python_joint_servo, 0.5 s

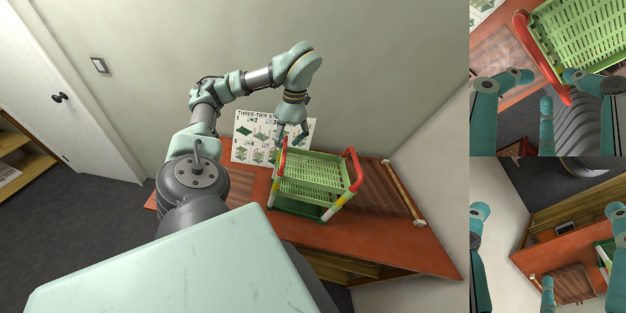R joints 91 36 -78 116 -128 126 127, 430 -139 321, 0 0 -100, 0 100 0, 142, tips 0 -82 147, 71 41 147, -71 41 147. L joints 73 75 -50 119 -136 140 -49, 379 398 348, 5 -5 -100, 78 -62 7, 40, tips 0 30 146, 23 -14 145, -22 -15 145. Torso joints 444. Base. Head 67 46. Camera 57 77 701, 27 65 -72, 92 -38 0
right.servo_j([1.594, 0.620, -1.361, 2.024, -2.232, 2.199, 2.211])
right.gripper.move(0.142)
right.move_thumb(0.000, -0.082, 0.147)
right.move_index(0.071, 0.041, 0.147)
right.move_middle(-0.071, 0.041, 0.147)
left.servo_j([1.272, 1.305, -0.865, 2.070, -2.373, 2.441, -0.850])
left.gripper.move(0.040)
left.move_thumb(0.000, 0.030, 0.146)
left.move_index(0.023, -0.014, 0.145)
left.move_middle(-0.022, -0.015, 0.145)
torso.move(0.444)
base.move(0.000, 0.000, 0.000)
head.move(1.178, 0.794)

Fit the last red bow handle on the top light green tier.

left.servo_j([1.397, 1.599, -0.869, 2.124, -2.255, 2.520, -1.076])
left.gripper.move(0.046)
left.move_thumb(0.000, 0.031, 0.146)
left.move_index(0.027, -0.016, 0.147)
left.move_middle(-0.026, -0.016, 0.147)
head.move(1.175, 0.795)
